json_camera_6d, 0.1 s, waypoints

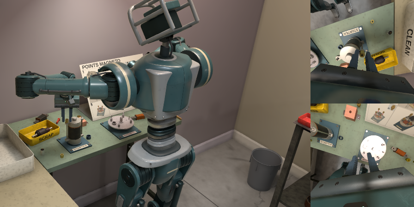R -179 -8 1906, -38 77 51, 33 -41 85, 30. L -419 74 1770, -11 88 46, -97 0 -23, 20. Base. Camera 1891, 11 -88 -46
{"right": {"position": [-0.179, -0.008, 1.906], "rotation": [-0.866, -0.490, 0.101, 0.329, -0.406, 0.853], "gripper": 0.030}, "left": {"position": [-0.419, 0.074, 1.770], "rotation": [0.206, 0.472, -0.857, -0.972, -0.001, -0.234], "gripper": 0.020}, "base": [0.000, 0.000, 0.000]}

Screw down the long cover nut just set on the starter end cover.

{"right": {"position": [-0.179, -0.008, 1.906], "rotation": [-0.866, -0.490, 0.101, 0.329, -0.406, 0.853], "gripper": 0.030}, "left": {"position": [-0.419, 0.074, 1.771], "rotation": [0.767, 0.367, -0.525, -0.632, 0.299, -0.715], "gripper": 0.020}, "base": [0.000, 0.000, 0.000]}
